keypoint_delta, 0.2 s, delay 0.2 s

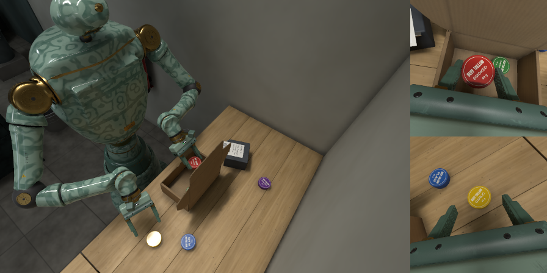R -186 905 261, 39 72 -57, -82 0 -57, 84. L -12 858 525, 53 72 -45, -64 -1 -77, 58. Base. Camera 977, 3 79 61, 100 -4 0

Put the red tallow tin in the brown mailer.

R506514492499501500499500500 L518525489499508511488507498 B500500500
